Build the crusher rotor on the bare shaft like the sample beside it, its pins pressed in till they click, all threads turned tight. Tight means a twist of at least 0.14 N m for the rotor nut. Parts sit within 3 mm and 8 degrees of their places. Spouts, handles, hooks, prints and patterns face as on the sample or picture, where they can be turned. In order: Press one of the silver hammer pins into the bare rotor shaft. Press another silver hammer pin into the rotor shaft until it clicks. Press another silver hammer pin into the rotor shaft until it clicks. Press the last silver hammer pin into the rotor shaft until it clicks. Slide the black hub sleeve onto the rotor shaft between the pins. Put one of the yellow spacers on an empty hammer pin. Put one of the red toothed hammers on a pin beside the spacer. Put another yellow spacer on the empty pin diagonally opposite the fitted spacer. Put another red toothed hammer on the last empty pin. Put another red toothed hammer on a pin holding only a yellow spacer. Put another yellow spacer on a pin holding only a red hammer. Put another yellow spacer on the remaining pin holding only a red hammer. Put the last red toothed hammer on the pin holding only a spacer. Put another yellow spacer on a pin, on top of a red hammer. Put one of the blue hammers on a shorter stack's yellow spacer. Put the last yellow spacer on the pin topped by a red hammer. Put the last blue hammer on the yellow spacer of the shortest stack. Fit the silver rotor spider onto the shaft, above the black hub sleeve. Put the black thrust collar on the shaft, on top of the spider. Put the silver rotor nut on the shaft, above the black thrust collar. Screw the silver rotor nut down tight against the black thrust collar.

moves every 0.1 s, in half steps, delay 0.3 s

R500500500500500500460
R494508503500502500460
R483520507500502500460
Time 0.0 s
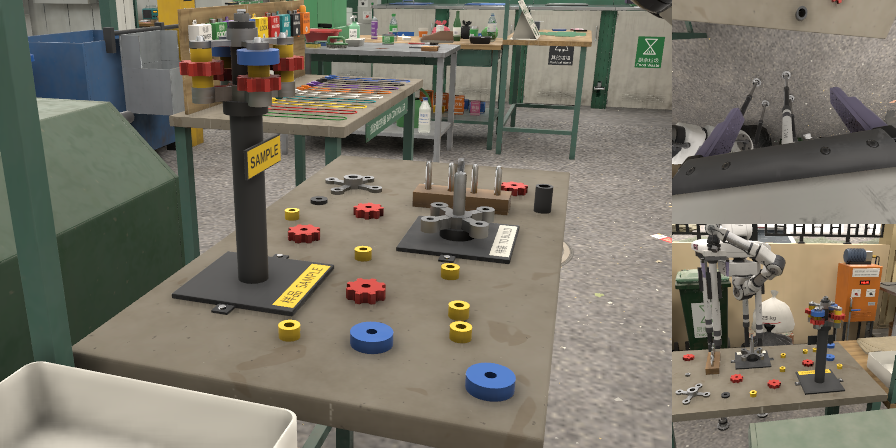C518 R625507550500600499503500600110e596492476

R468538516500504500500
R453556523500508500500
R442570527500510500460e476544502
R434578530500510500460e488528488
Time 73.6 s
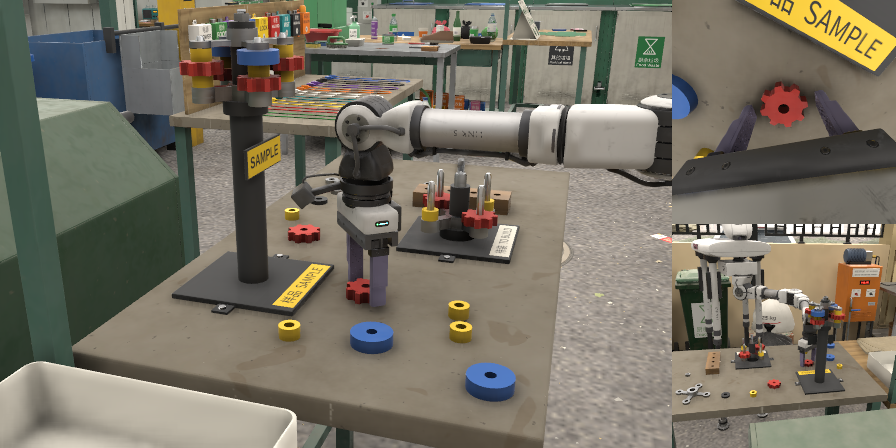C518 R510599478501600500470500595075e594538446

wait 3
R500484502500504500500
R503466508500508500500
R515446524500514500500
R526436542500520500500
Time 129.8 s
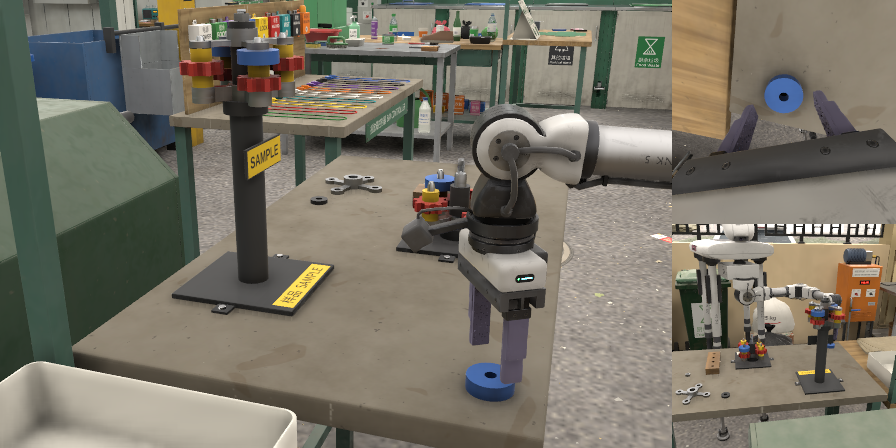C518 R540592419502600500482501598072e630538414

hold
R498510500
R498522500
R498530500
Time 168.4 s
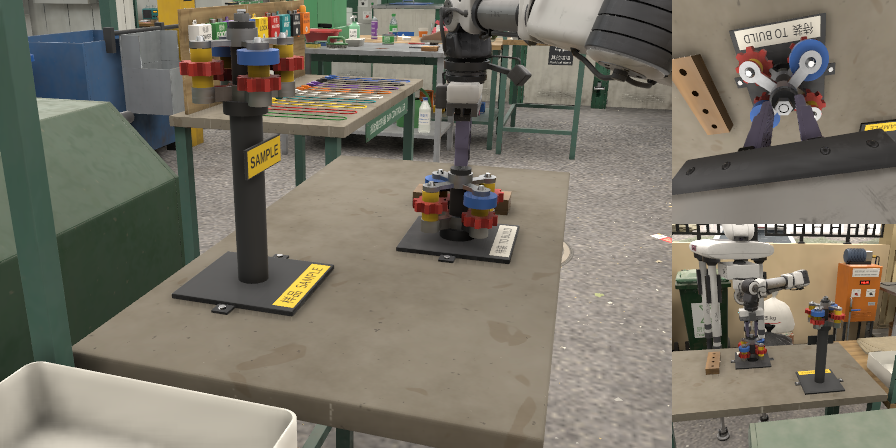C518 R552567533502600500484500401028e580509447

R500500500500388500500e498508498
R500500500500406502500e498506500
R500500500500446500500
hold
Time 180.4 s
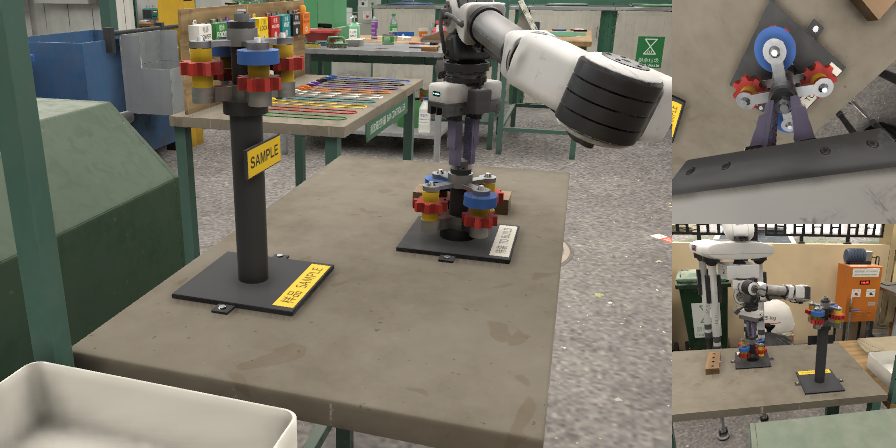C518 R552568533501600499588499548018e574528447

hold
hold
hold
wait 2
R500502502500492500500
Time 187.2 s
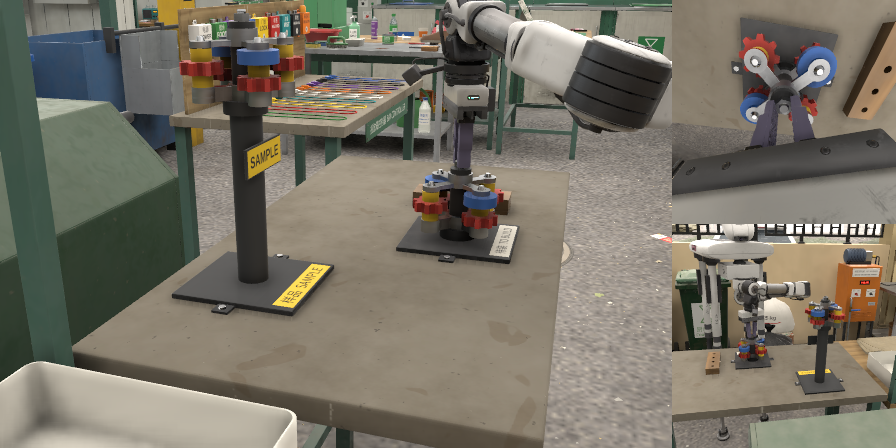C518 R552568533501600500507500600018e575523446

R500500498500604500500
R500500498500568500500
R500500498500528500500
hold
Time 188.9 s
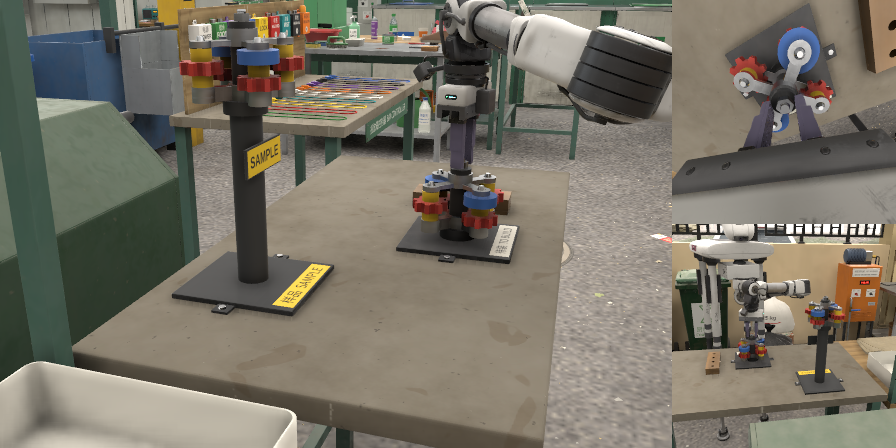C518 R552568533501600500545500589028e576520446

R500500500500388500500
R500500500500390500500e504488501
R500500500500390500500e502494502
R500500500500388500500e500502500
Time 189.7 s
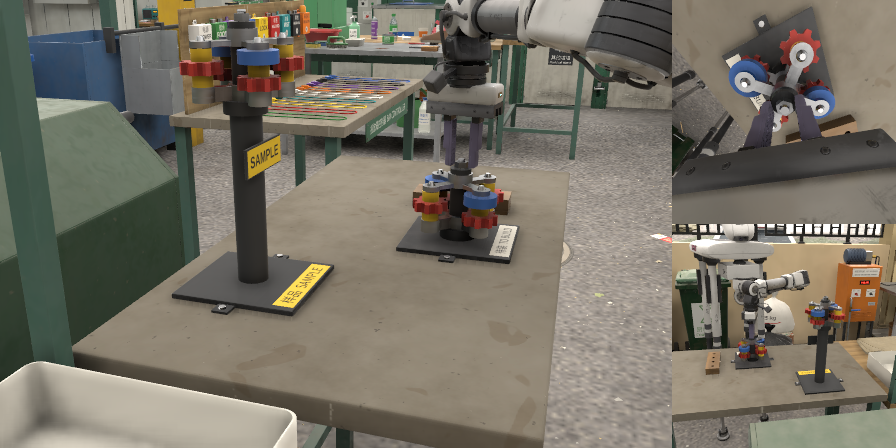C518 R552568533501600500409501542028e580509447

R500500500498388500500e498502500
R500500500500388500500e500502500
R500500500500388500500e497512496
R500500500500388500500e502498500
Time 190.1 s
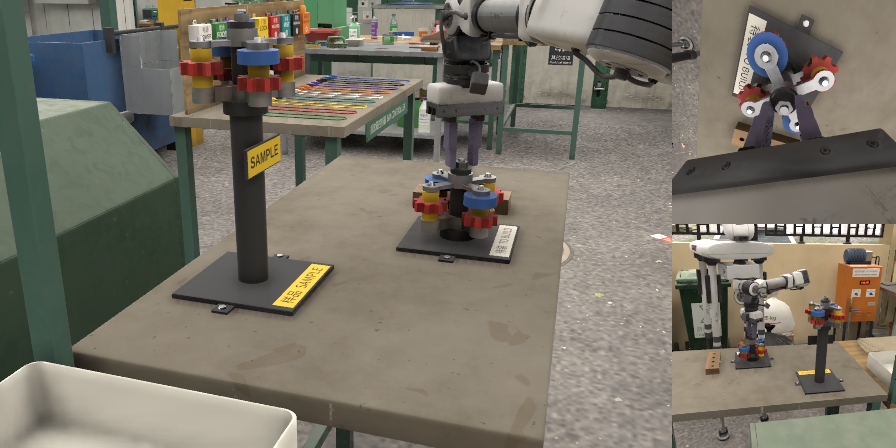C518 R552568533502600500407501463028e580509447

R500500500500388500500e500500500
R500500500498388500500e500498500
R500500500498388500500e496506501
R500500500500388500500e500502500
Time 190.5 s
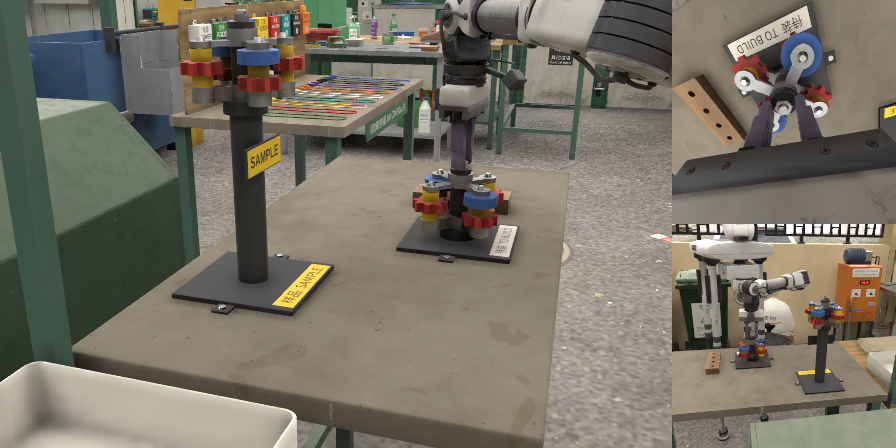C518 R552568533502600500462501407028e580509446

R500500500500388500500e502496500
R500500500500388500500e500500500
R500500500498396500500
R500500500500434500500e504490501
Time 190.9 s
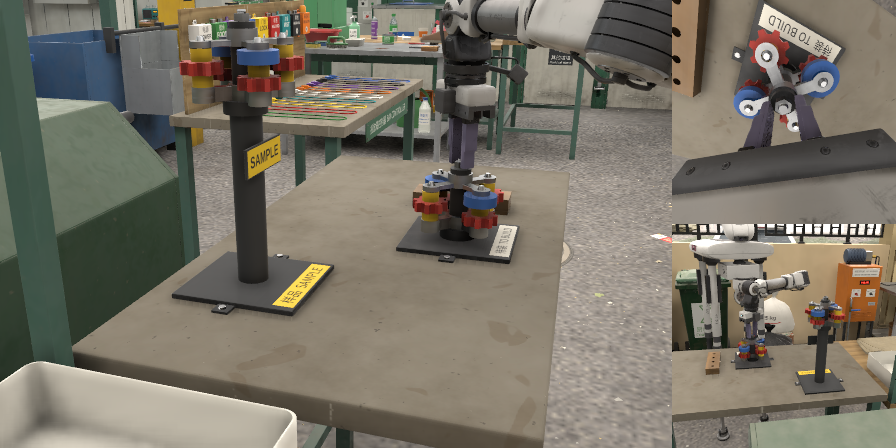C518 R552568533501600500541500409028e580510446

R500500500500474500500
hold
R500500500500500500481
hold
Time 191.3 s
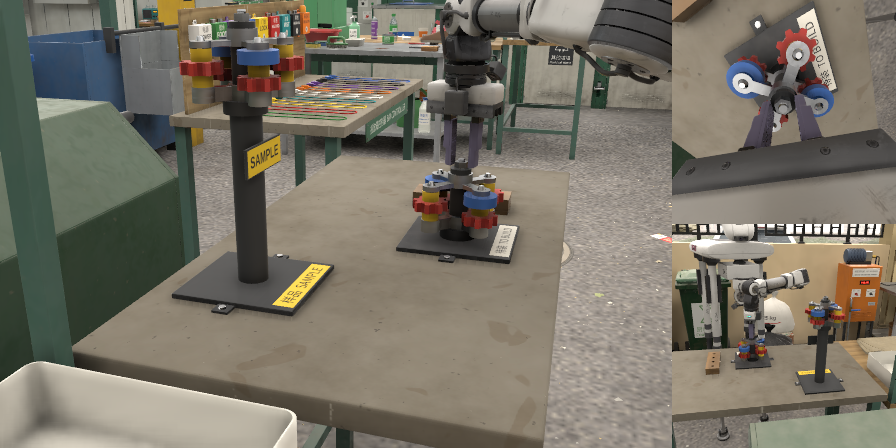C518 R552568533501600500585499447028e580508447

hold
hold
hold
hold
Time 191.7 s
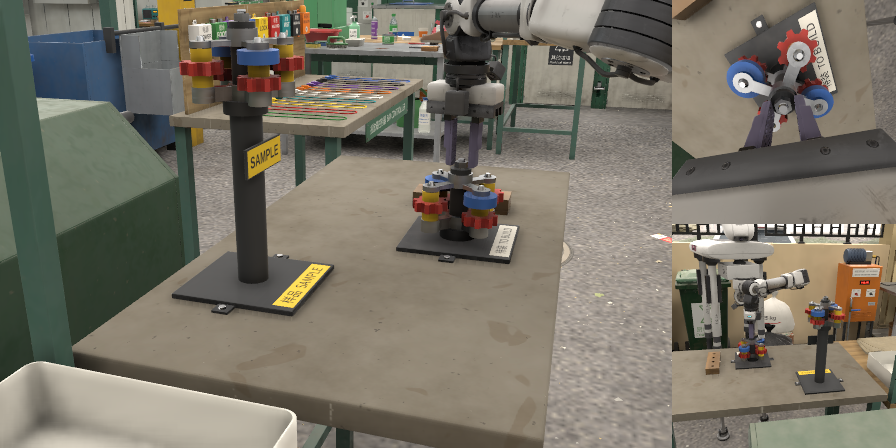C518 R552568533501600500585499448020e580508447

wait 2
R502500500500546500500
R502500500500592500500
R502500500500614500500
R502500500500616500500e484546499
R502500498500616500500
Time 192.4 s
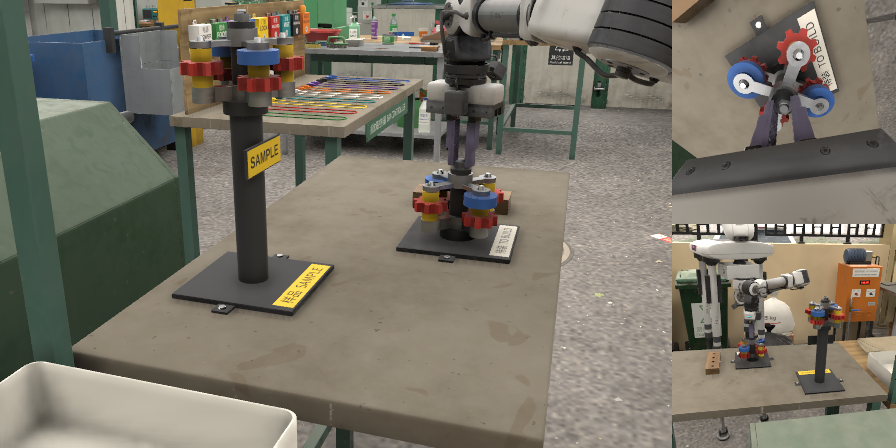C518 R551568533501600500579499439018e580509446

R502500498500616500500
R502500498500616500500
R502500498500616500500
R502500498500616498500e498510498
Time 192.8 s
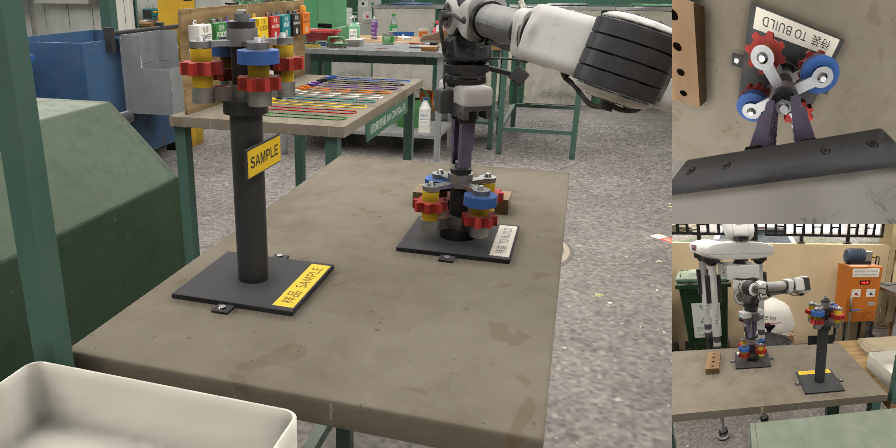C518 R551568533501600500509500400018e577518446

R502500498500618498500
R501500496500618500500e504496497
R501500496500616500500e504494497
R501500496500616498500
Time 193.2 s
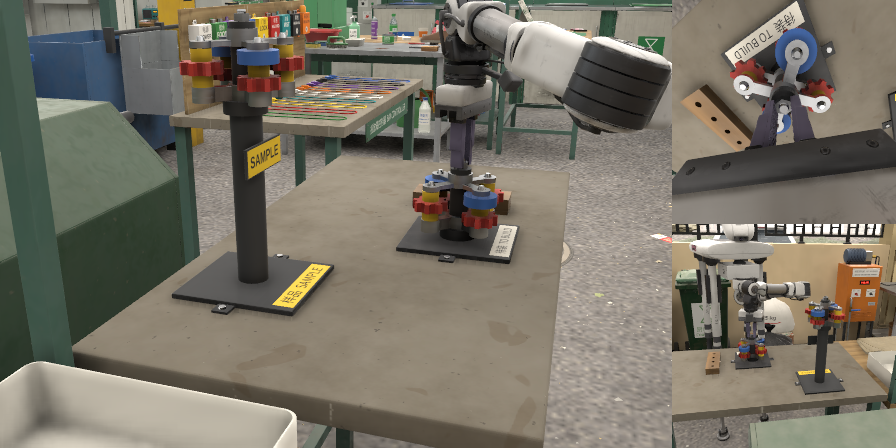C518 R551568533501600500433501426018e575523446

R501500496500616498500e502494500
R501500496500616498500
R501500496500616500500e500502500
R499500496500616500500e504494497
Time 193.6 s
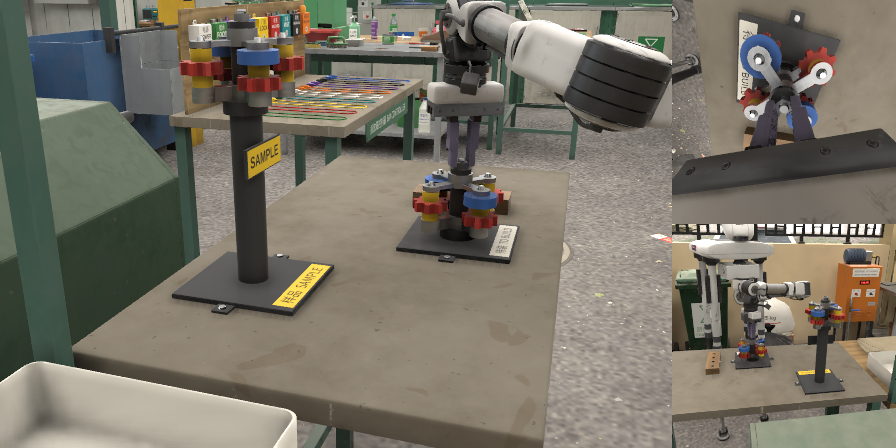C518 R552568533501600500400501499018e575524446

R499500496500616500500
R499500496500616500500e502496500
R499500496500616500500e504492497
R499500496500616500500
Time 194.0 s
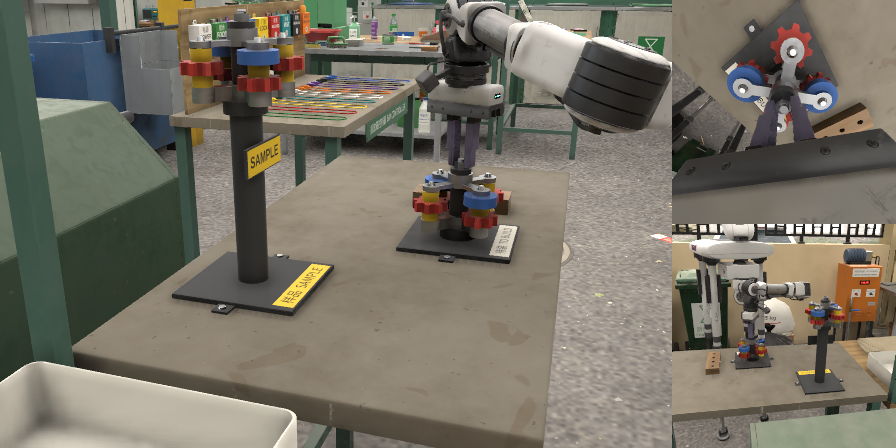C518 R552568533501600500432501573018e575523446

R499500496500608500500e498510500
R500500498500570500500
R500500498500530500500
hold
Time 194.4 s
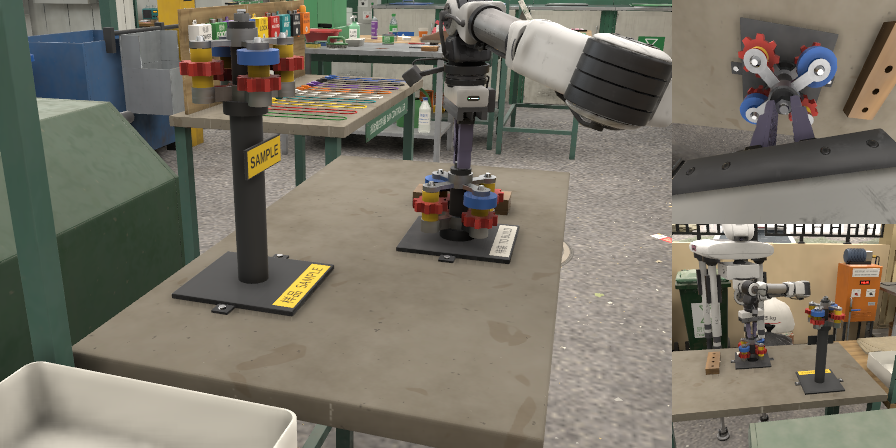C518 R552568533501600500507500600018e575523446

hold
R500500498500502500510
hold
hold
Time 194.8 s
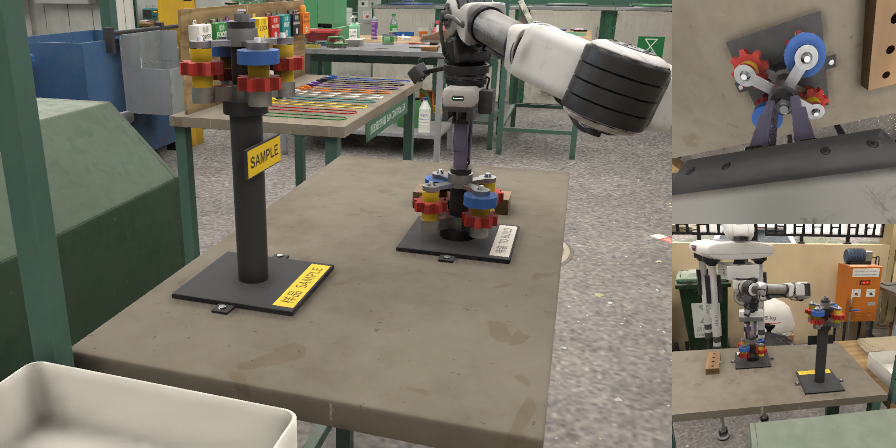C518 R552568533501600500537499593018e575524446

hold
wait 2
R500498500
R500482500
R500462500500500500540e505468503
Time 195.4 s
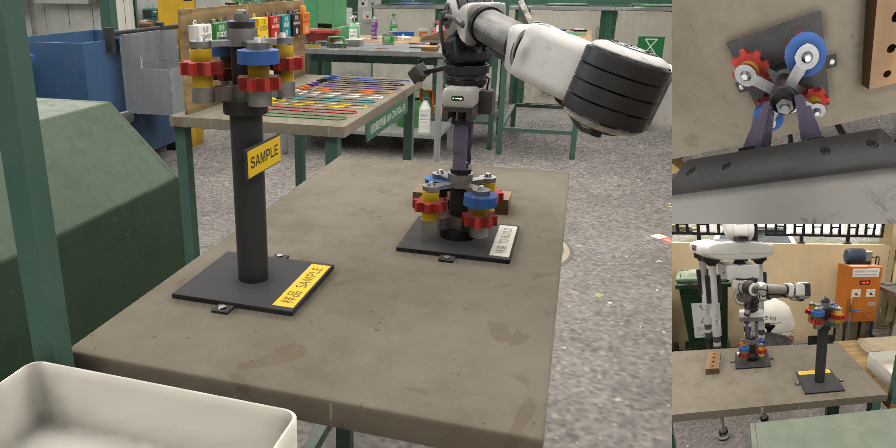C518 R552568533501600500538499593028e575524446

R500434498500500500540e519428503
R498414490500500500540e525422502
R492408469500500500540
R482418444500500500540
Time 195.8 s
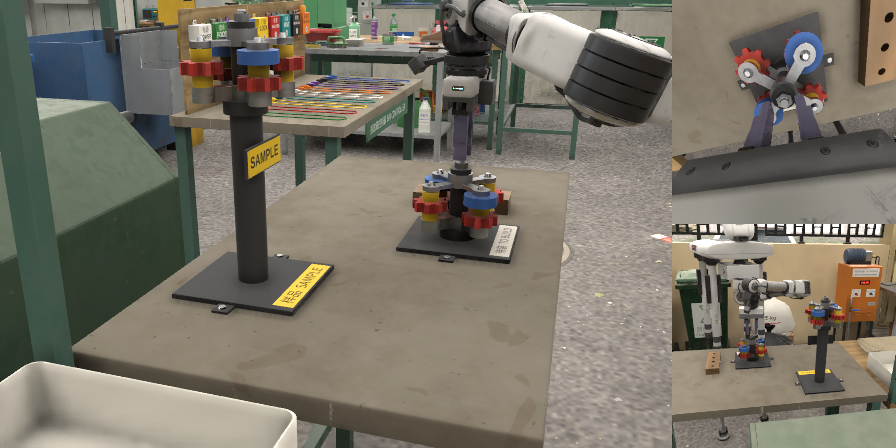C518 R552563533502600500538499592028e575521447

R475440421500500500540
R474460415500500500536
R479476429e543488468
R485484452e541470480
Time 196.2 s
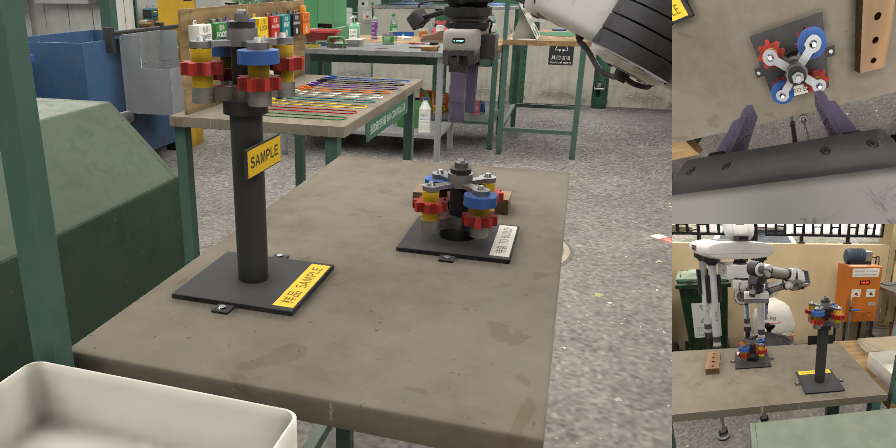C518 R549545525501600500538500593081e581510444

R493490475e527474491
hold
hold
hold
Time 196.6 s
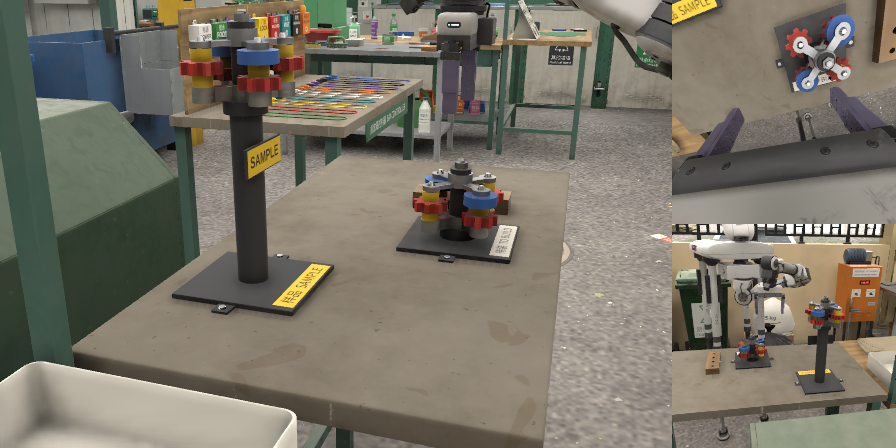C518 R545540512501600500538499593110e590507438

hold
hold
R498502502
hold
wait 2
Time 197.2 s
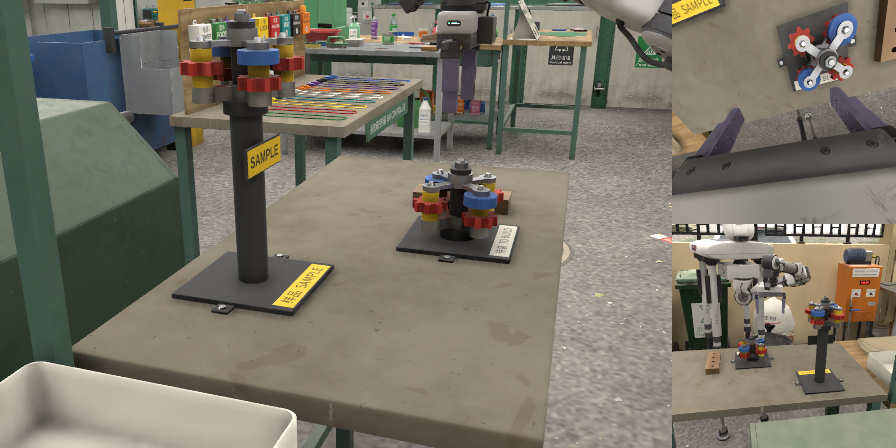C518 R545540511501600500538499593110e591506437

hold
hold
hold
hold
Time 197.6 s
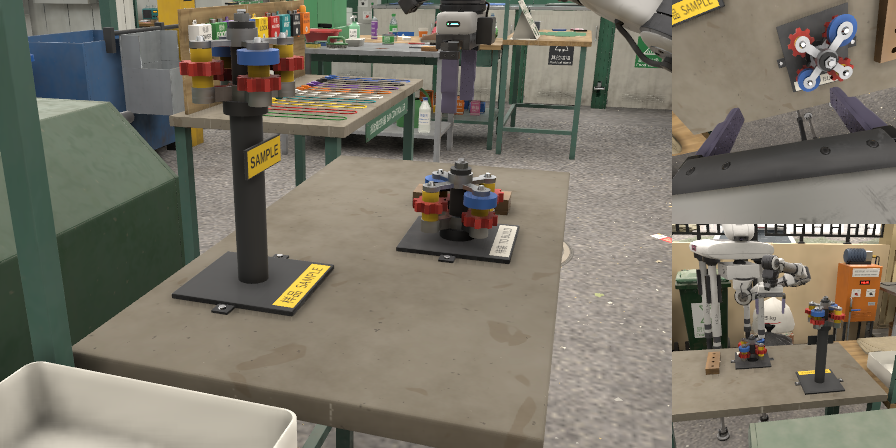C518 R545540511501600500538499593110e591506438

hold
hold
hold
hold
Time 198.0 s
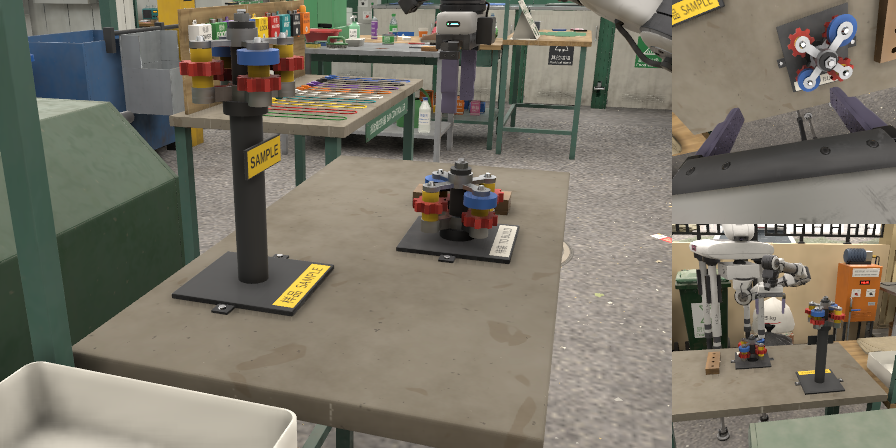C518 R545540511501600500538499593110e591506438

done
